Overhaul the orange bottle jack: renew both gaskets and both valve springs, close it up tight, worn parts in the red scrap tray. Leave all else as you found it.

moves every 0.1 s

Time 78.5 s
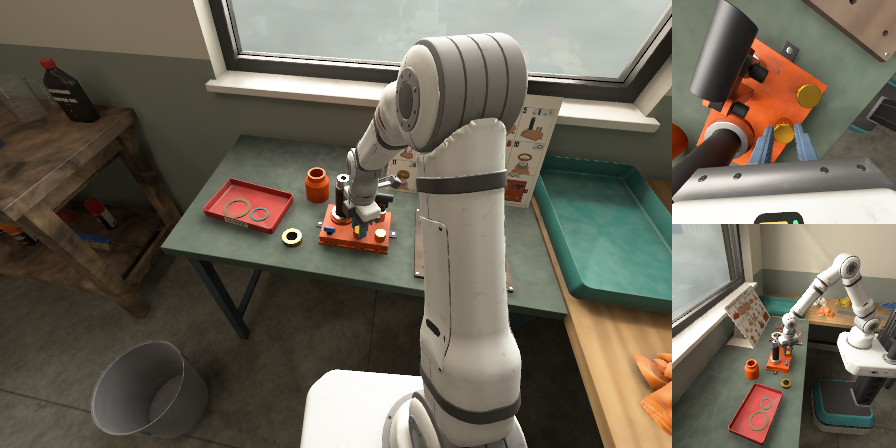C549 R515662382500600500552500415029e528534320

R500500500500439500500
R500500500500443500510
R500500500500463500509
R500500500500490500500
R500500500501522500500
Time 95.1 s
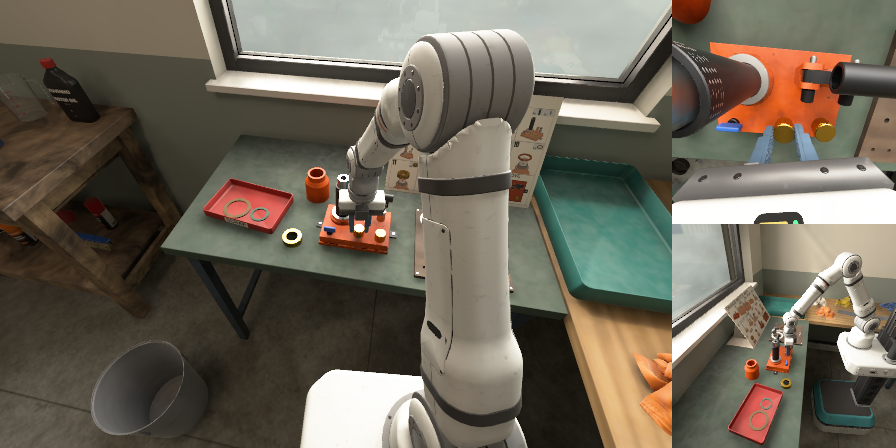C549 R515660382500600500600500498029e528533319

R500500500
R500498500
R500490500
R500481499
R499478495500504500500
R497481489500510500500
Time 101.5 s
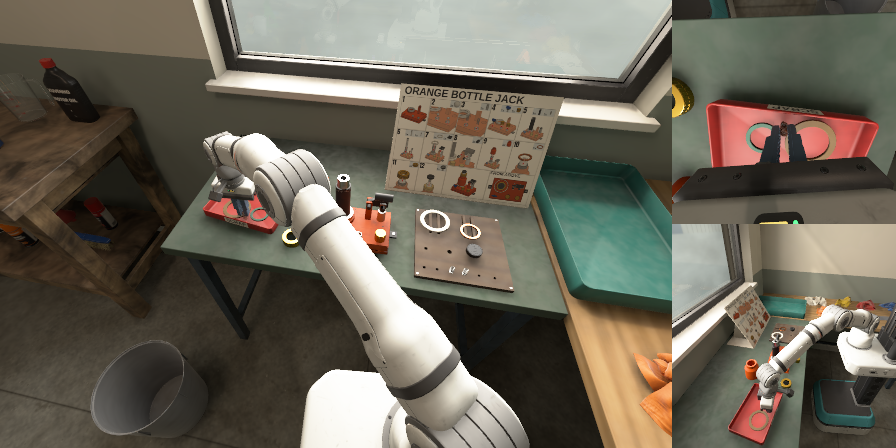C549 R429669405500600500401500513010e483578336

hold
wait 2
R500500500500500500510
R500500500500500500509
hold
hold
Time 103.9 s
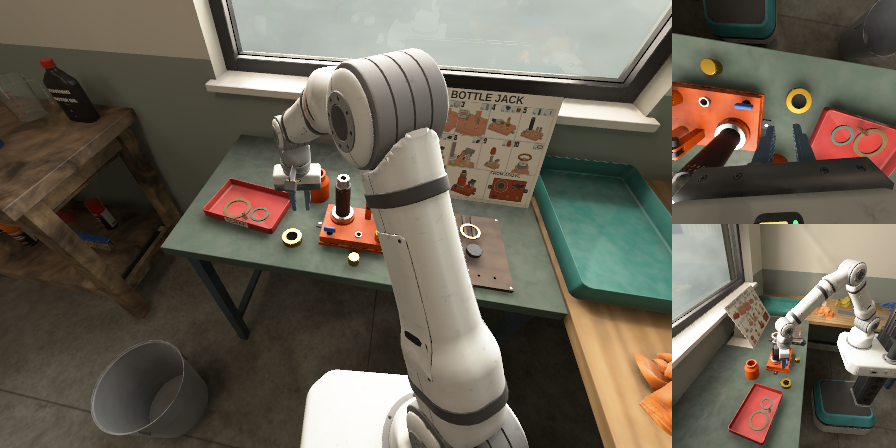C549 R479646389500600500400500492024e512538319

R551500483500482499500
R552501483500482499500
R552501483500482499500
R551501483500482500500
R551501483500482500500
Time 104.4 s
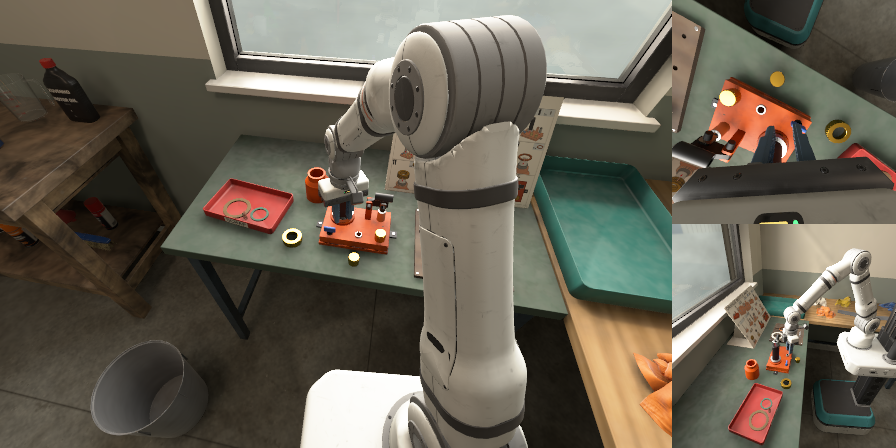C549 R506647380499600500408499460024e525529311

R551501483499482499500
R551501484499482499500
R552501483500484499500
R552502483500487499500
R551503483500492499500
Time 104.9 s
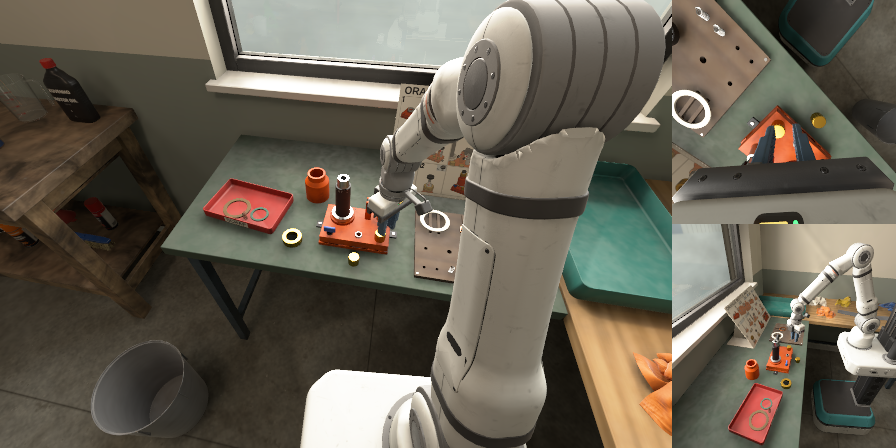C549 R534648371500600500423500436024e537524305

R551504483500496499500
R551504483
R551505483
R551508484
R550511484
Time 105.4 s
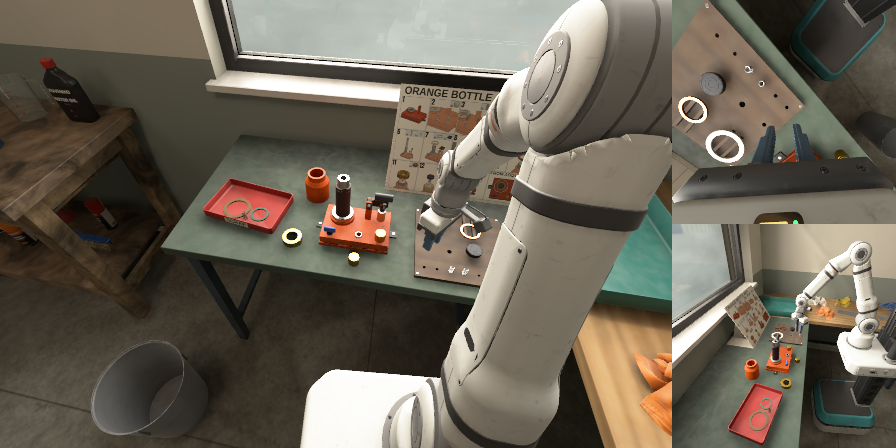C549 R561651362500600500425500434024e547523301

R546517486
R539522488
R525524492
R511521496
R503513499
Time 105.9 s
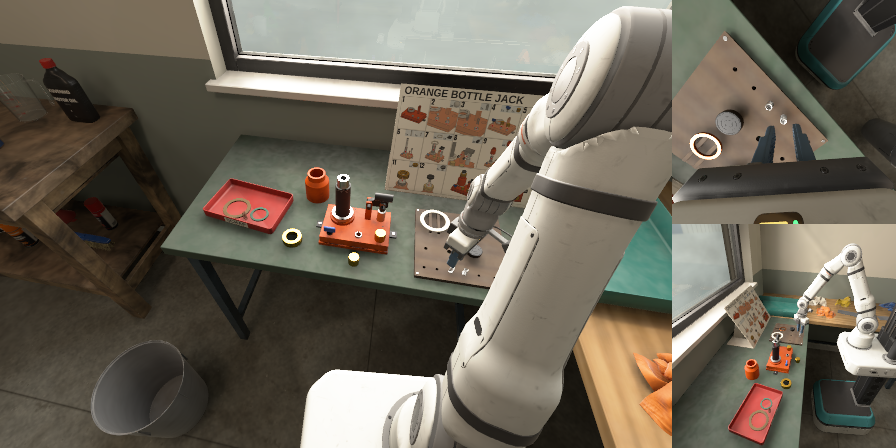C549 R575662357500600500424500434024e557527306

hold
hold
hold
hold
hold
hold
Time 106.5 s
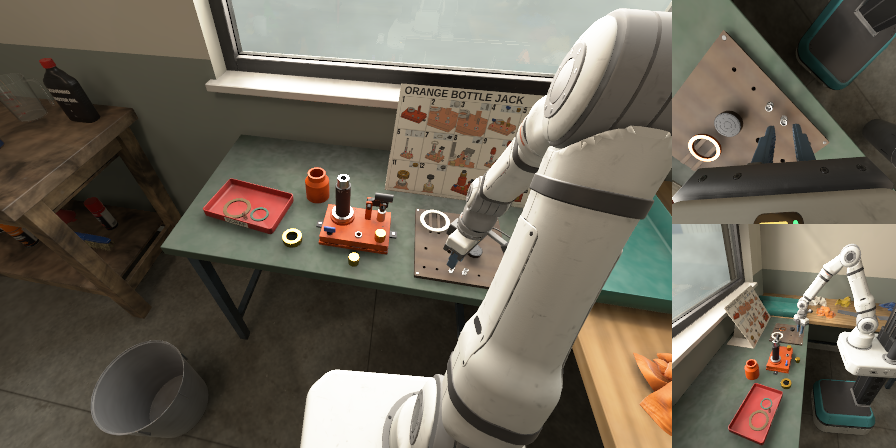C549 R576662357500600500424500435024e557527307

R501508499500494500500
R502517499500490500500
R501519499500492500500
R500515499500497500476
R500509499
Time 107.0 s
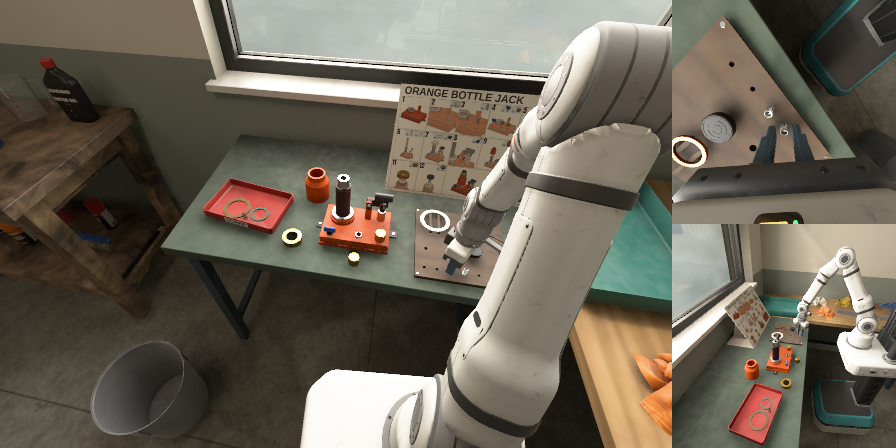C549 R576670357500600500432500427017e559530312

R500504500
R500501500
R500501500
hold
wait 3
R500490500
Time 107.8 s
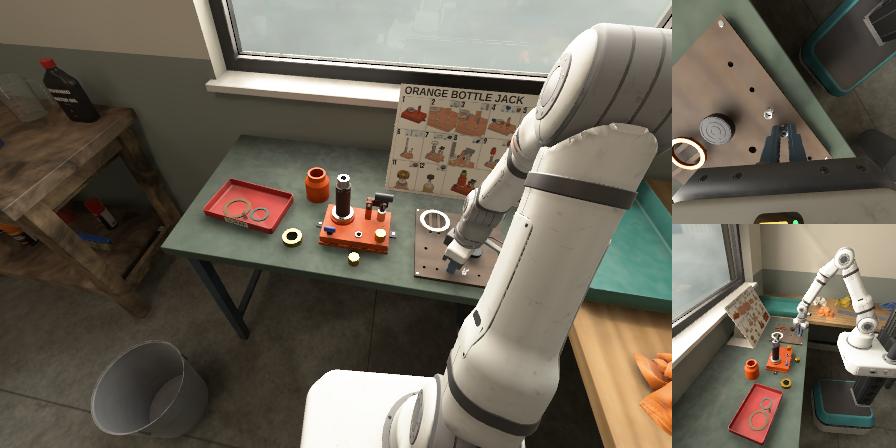C549 R576670357500600500431500427010e559531313

R499477500
R492465503
R483460506
R470465512499497500500
R459474516498491499500
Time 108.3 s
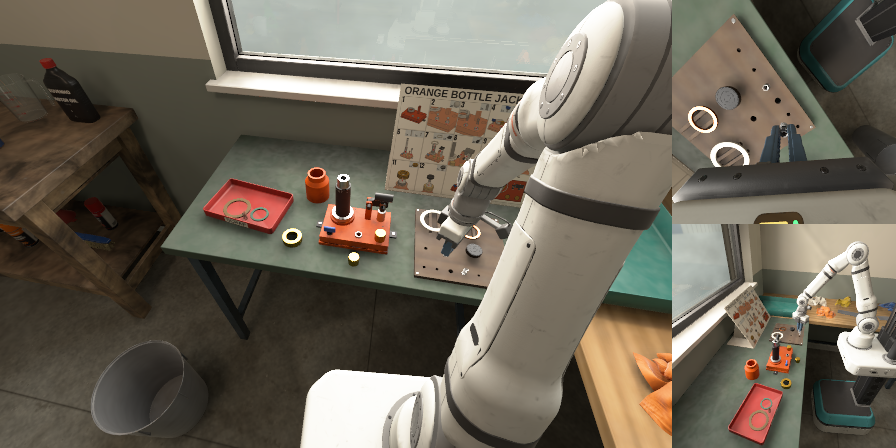C549 R567652361501600500434500425010e552524302

R453483518496477495500
R452489519495464491500
R452492520496457489500
R452493521497456489500
R451493521499458489500
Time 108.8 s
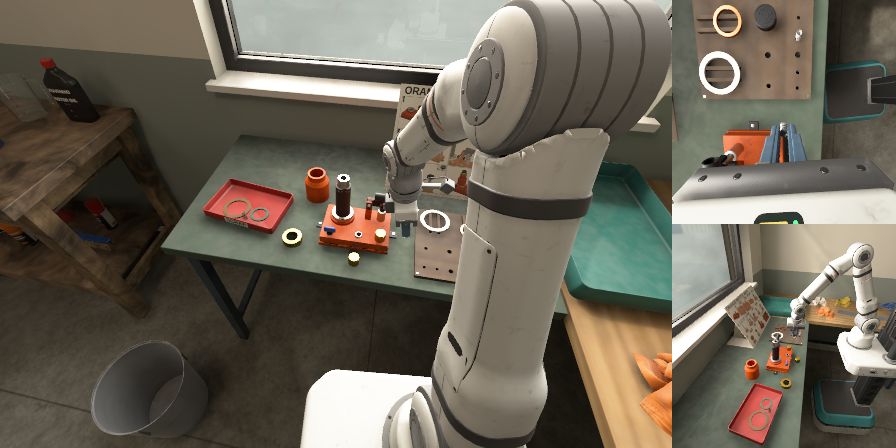C549 R541647371520598500497500400010e537524304

R450495522501463490500
R450500521501477494500
R452506520500491498500
R460517516
R471526511
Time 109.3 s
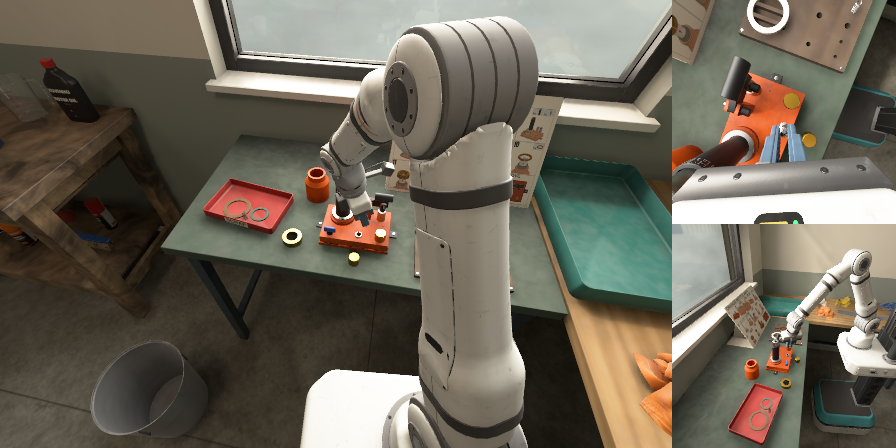C549 R517651381527596507526500403010e524529311

R485527506
R495523502
R500514500
R500507500
R500502500500500502500
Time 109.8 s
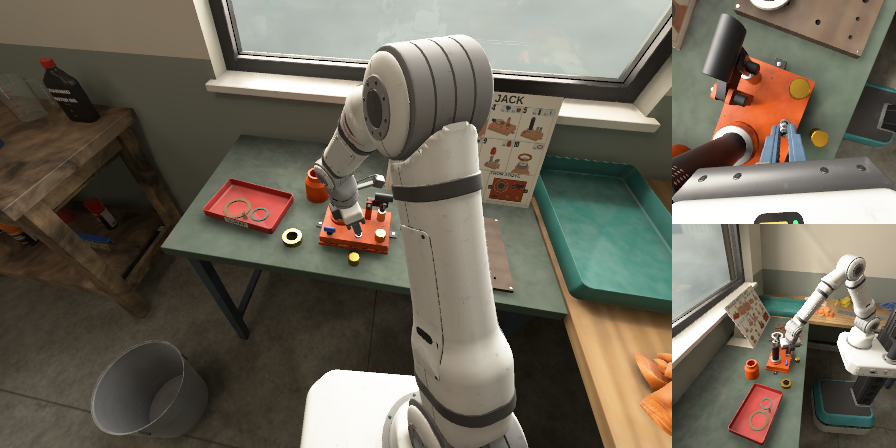C549 R514659382527596507526500403010e520534318

R499501499499500504500
R500501499498500507500
R500501500498500510500
R502501500497500513500
R503502500496500514500
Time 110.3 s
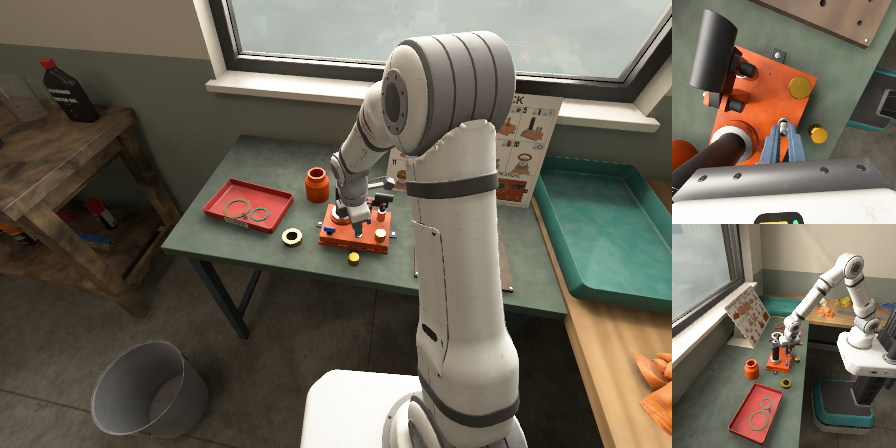C549 R514660382512599504526501403010e524534318

R503502501497500511500
R502502501498500507500
hold
R500501500500500501500
R500500500
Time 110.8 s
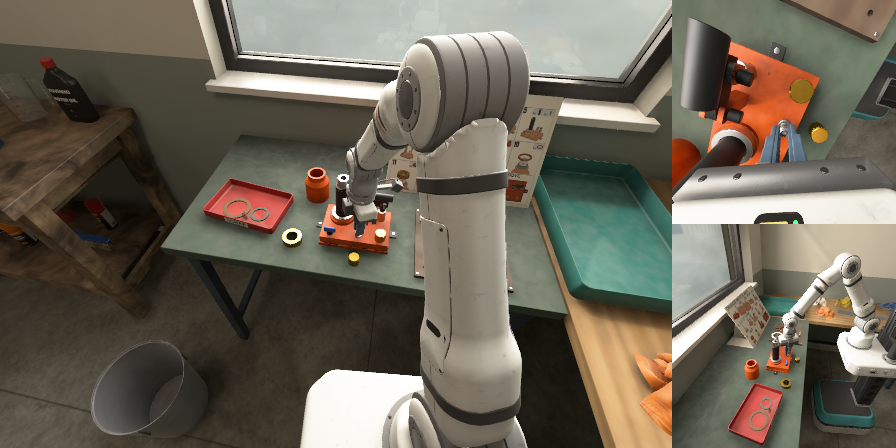C549 R515661382500600501526501403010e528534320

hold
hold
R500502500
R500505500
R500507500
R500507500500500500510
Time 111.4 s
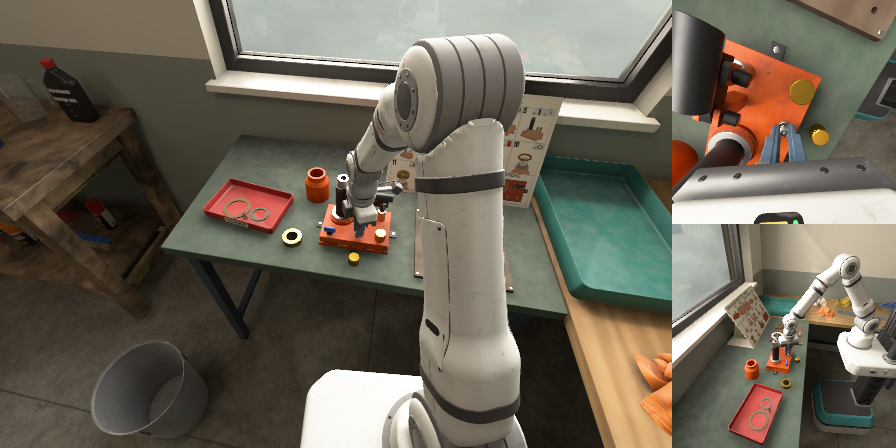C549 R515663382500600501526501403010e528535321

R500504500500500500509
hold
hold
hold
hold
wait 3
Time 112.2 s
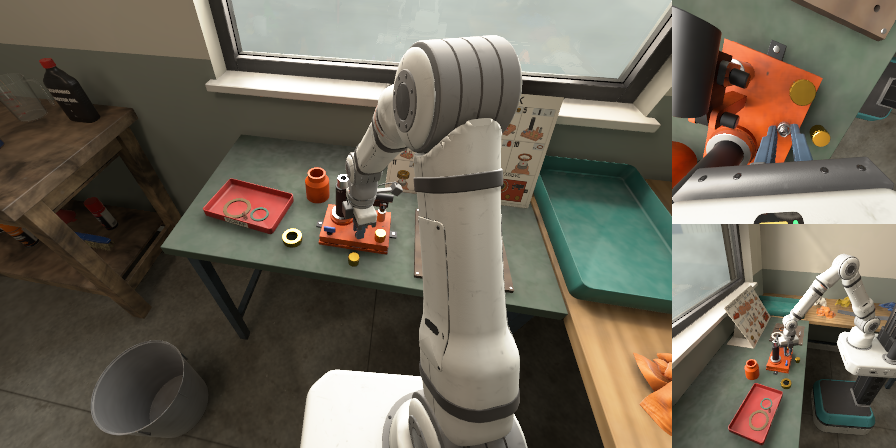C549 R515664382500600501526501403019e528535321

R500491500
R500482499500499500500
R499479494500494500500
R498482489500488500521
R496493480499481500500
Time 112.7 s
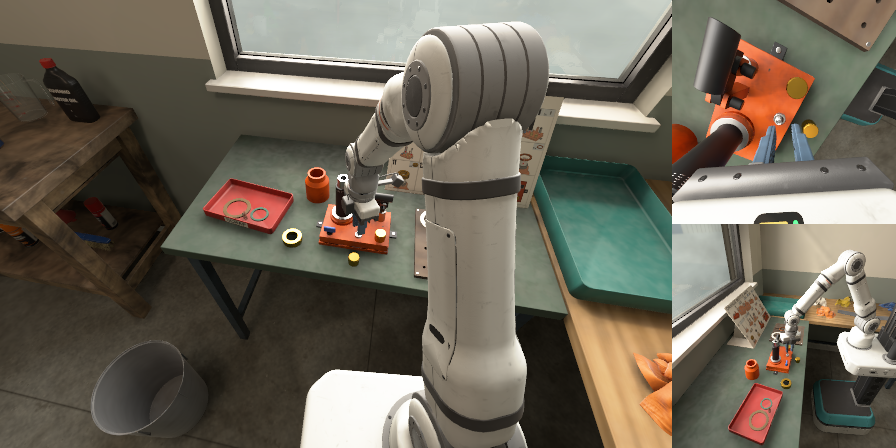C549 R515656379500600501537501407026e529531316

R494503473499475500500
R494509470500473500500
R494512472500476500500
R496514481500485500500
R498514491500494500500
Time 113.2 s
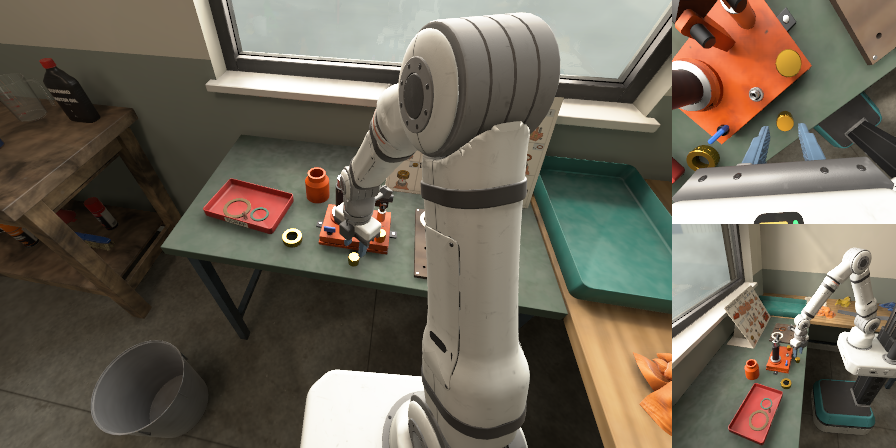C549 R512662366500600501569500428040e527529311

R499509497
hold
hold
hold
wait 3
R500508500
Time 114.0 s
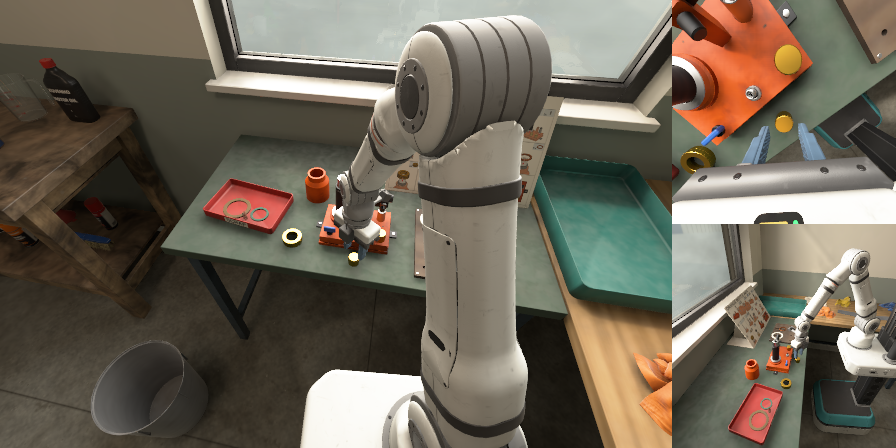C549 R512663366500600500570500428040e526529312

R500517500
R500519500
R500515500500500500477
R501509500
hold
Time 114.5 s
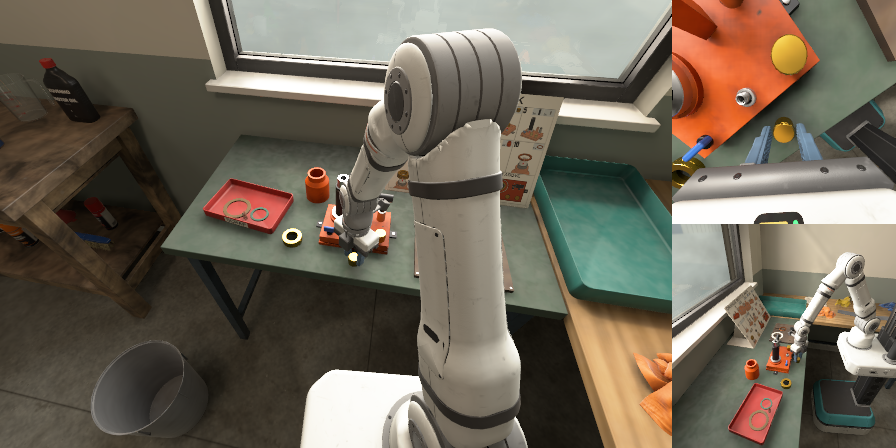C549 R512671366500600500569500428031e525533318

R500501500
hold
hold
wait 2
R500489501500497500500
R501477504501491499500
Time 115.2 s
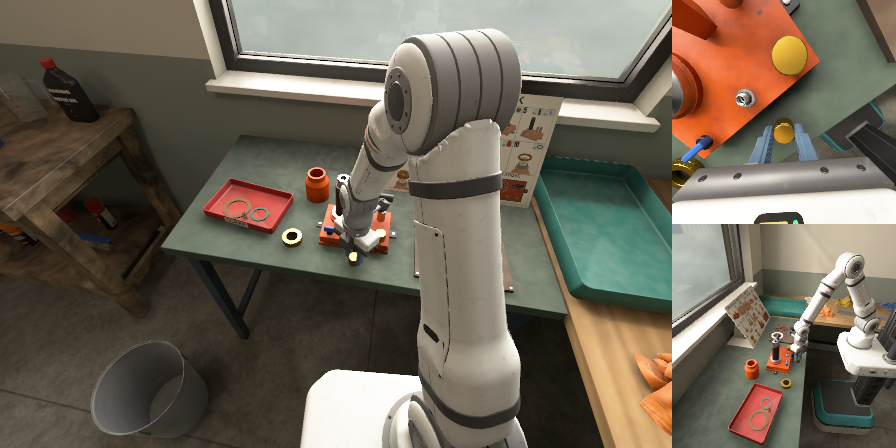C549 R512669366500600500571500429029e525532317

R504467513504476497500
R506464522507462495500
R506468527508458496500
R506475527507462497500
R505490522506473498500
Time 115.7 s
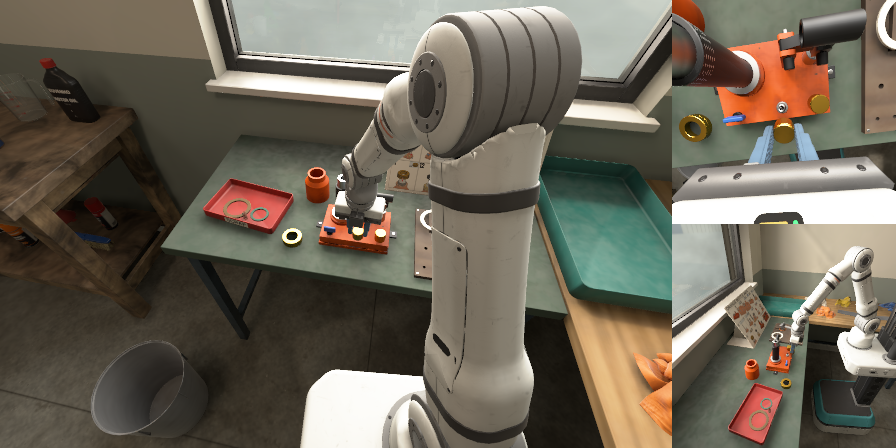C549 R515653377502599512598500482029e529527308

R503504515504483499500
R501516507502492500500
R500519502
R500515500
R500507500500500500500
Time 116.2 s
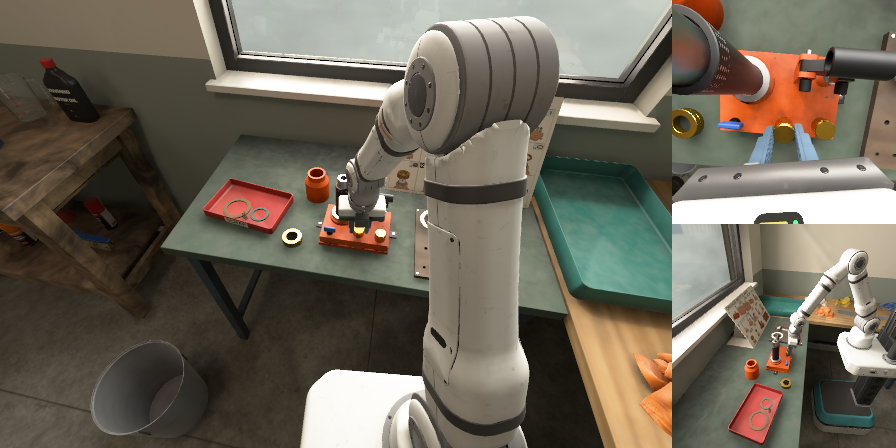C549 R515659381500599516600500498029e528530313

R501502500
R500500502
R500500502499500500500
R500500502497500500500
R501501502495500500500
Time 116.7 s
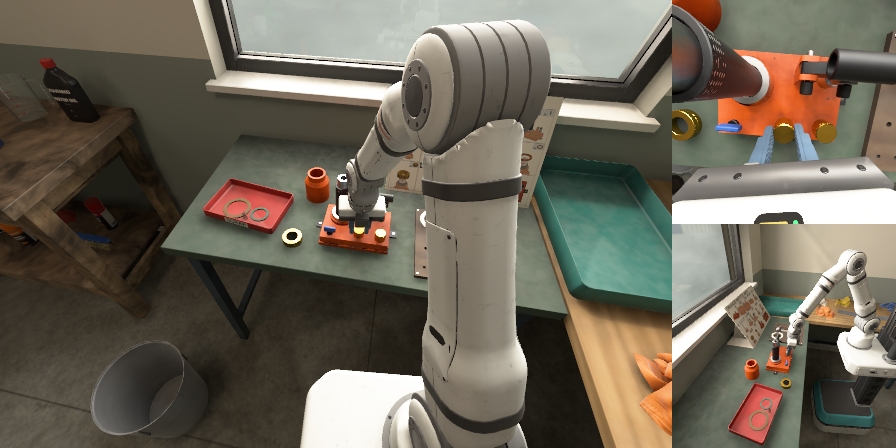C549 R515660382501599514600500498029e528531315

R500501501493500501500
R500501501492500501500
R500500500493500500500
R500501500495500500500
R500501500497500500500
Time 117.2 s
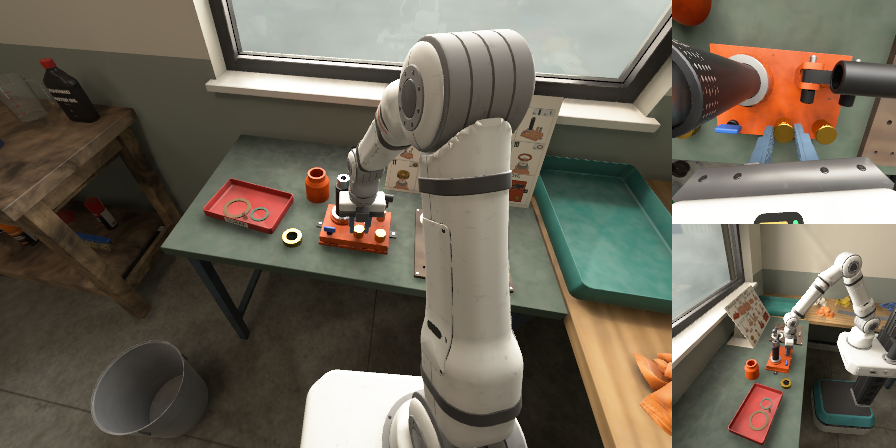C549 R515661382499600502600501498029e529533319

hold
hold
R500501500500525499500
R500501500500550500500
R500501500500560500500
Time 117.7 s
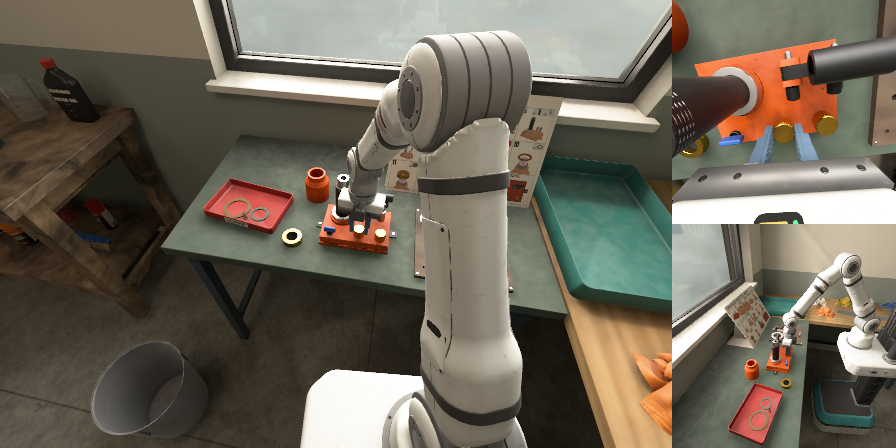C549 R515661382500600501593501464029e528534320

R500501500499560500500
R500501500500561500500
R500501500500561500500
R500501500500561500500
R500501500500560501500
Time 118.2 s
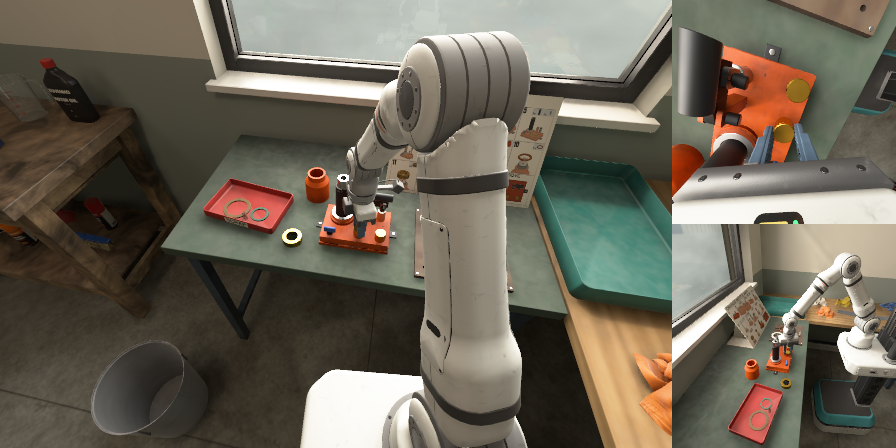C549 R515661382501600500509500400029e528534320

R500501500500560501500
R500501500500561501500
R500501500500561500500
R500501500500560500500
R500501500500560501500
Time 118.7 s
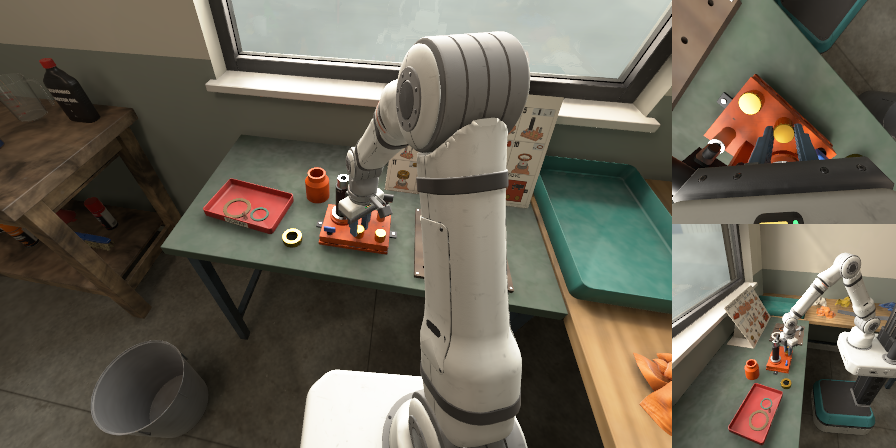C549 R515661382500600500414500448029e528534320

R500501500500560501500
R500501500500560501500
R500501500500561501500
R500500500500561501500
R500500500500560501500
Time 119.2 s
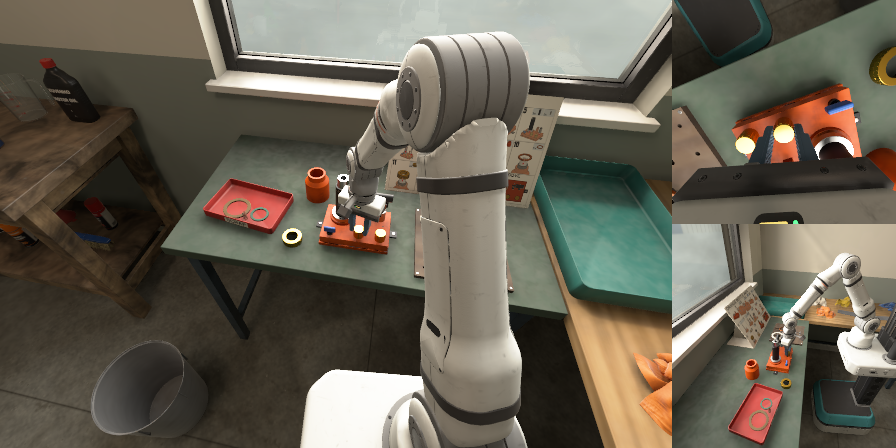C549 R515661382500600500416500554029e528534320

R500500500501560500500
R500500500501561500500
R500500500501560500500
R500500500501556501510
R500500500501536501508
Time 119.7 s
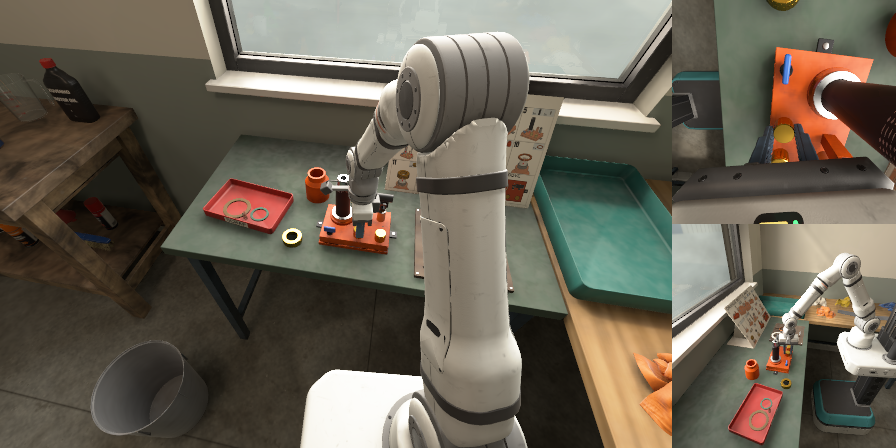C549 R515661382500600499509501600029e528534320

R500500500501511500500
R500500500500478500500
R500500500500453500500
R500500500500442500500
R500500500500440499500
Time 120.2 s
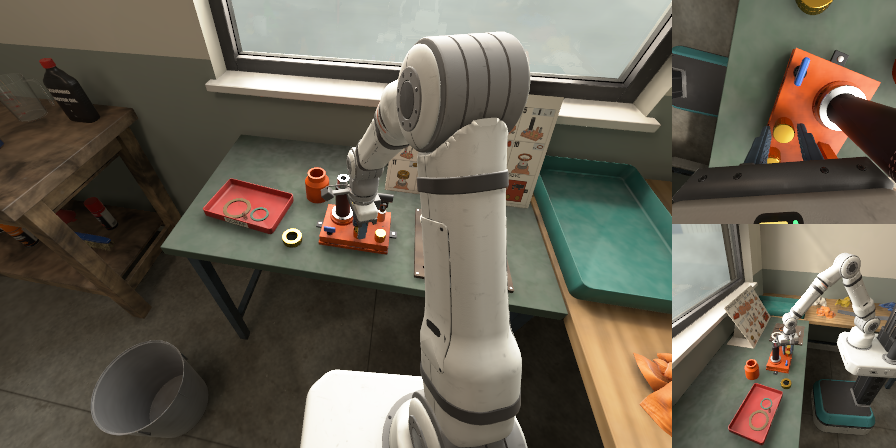C549 R515661382500600500465500594037e528534320

R500500500500440499500
R500500500500440500500
R500500500500439500500
R500499500500439500500
R500499499500440500500
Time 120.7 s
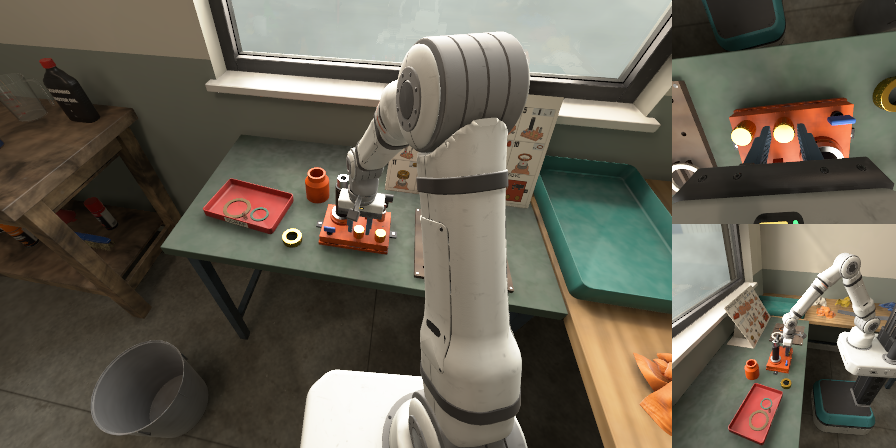C549 R515661382500600500401500510037e528534320

R500500500500440500500
R500500500500440499500
R500500500500440499500
R500500500500439500500
R500500500500439500500
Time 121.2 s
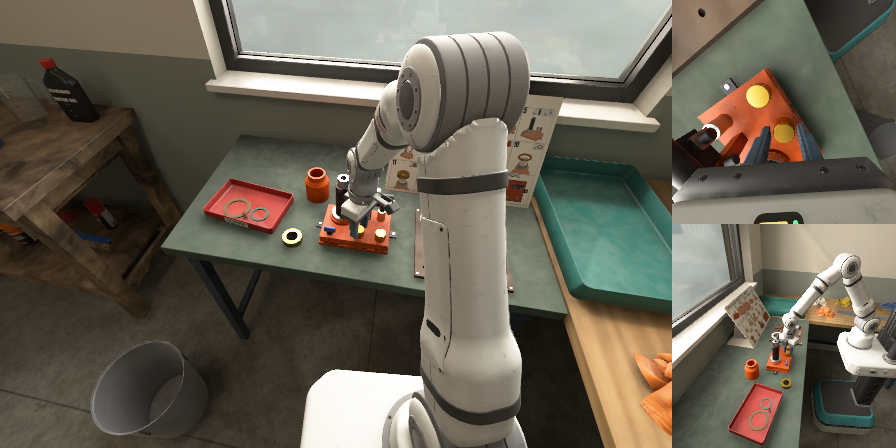C549 R515661382500600500447500415037e528534320

R500500500500440499500
R500500499500440499500
R500499499500440500500
R500499500500440500500
R500500500500440500500
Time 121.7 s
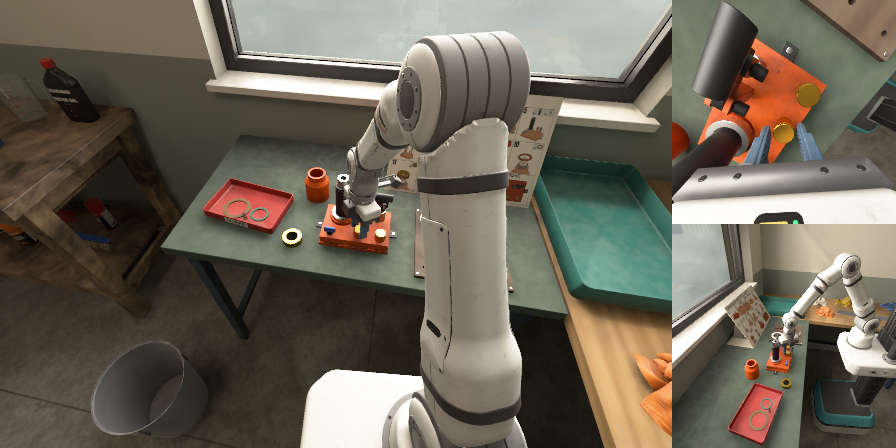C549 R515661382500600500552500415037e528534320

R500500500500439500500
R500500500500439500500
R500500500500444499480
R500500500500464499500
R500500500500490500500
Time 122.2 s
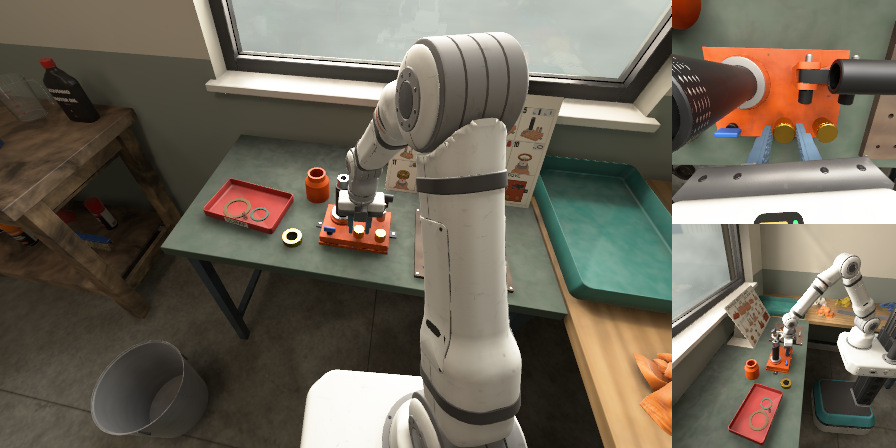C549 R515661382501600500600499495030e528534320

R500500500500522501500
R500500500500547501500
R500500500500558500500
R500500500501560500500
R500500500501561500500
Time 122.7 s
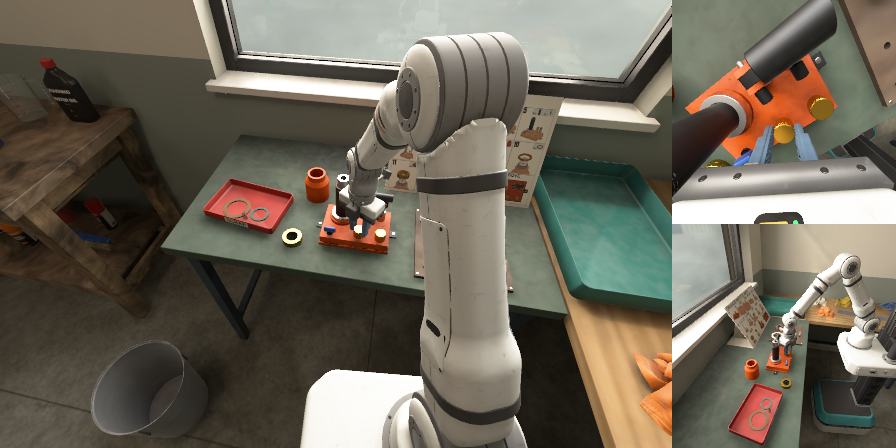C549 R515661382500600500569500427029e528534320

R500500500500561500500
R500500500500560501500
R500500500501560501500
R500500500501560500500
R500500500500560500500
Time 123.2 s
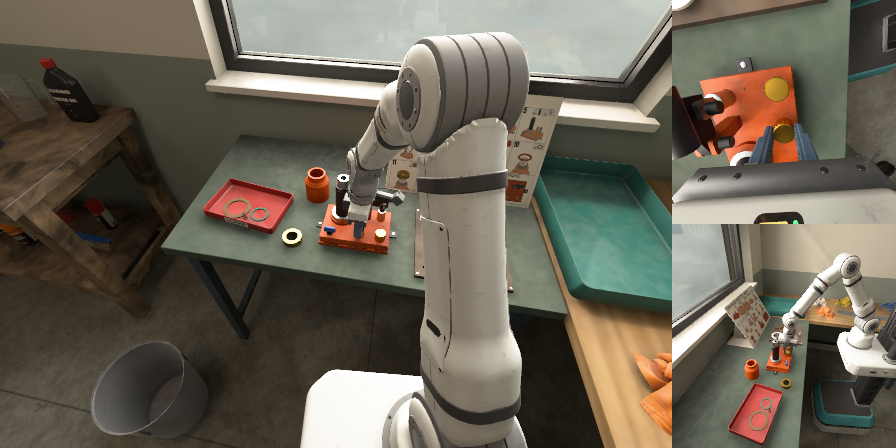C549 R515661382500600500465500406029e528534320

R500500500500561500500
R500500500501561500500
R500500500501560500500
R500500500500560500500
R500500500500560500500
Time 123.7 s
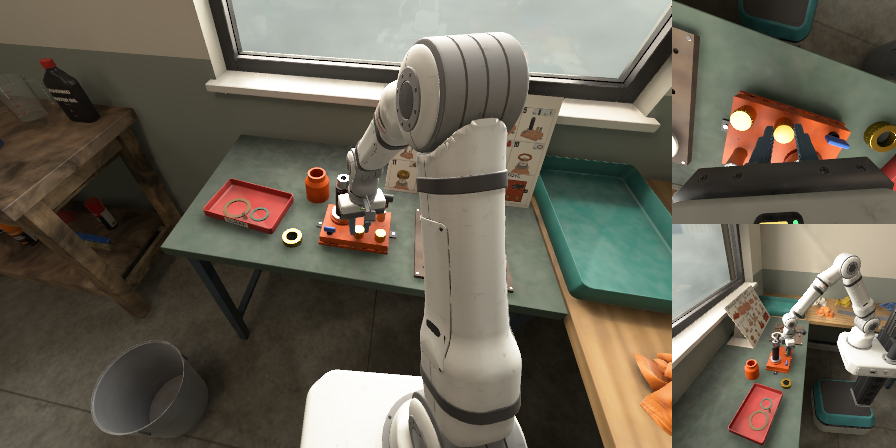C549 R515661382500600500401500490029e528534320

R500500500500561500500
R500500500500561500500
R500500500501560500500
R500500500501560501500
R500500500500560501500
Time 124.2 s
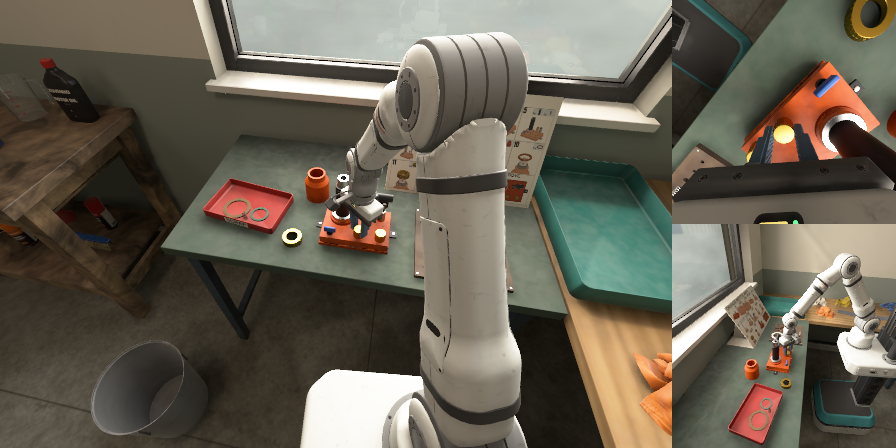C549 R515661382500600500447500585029e528534320

R500500500500561501500
R500500500501557500510
R500500500501536500509
R500499500500514500500
R500499500
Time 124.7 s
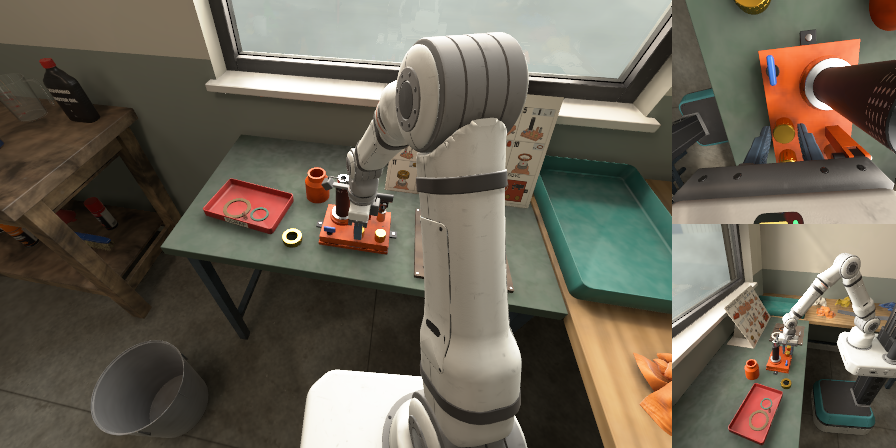C549 R515662382500600500521500598038e528534320

hold
hold
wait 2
R500500500500475500500
R500500500500451500500
R500500500500441500500
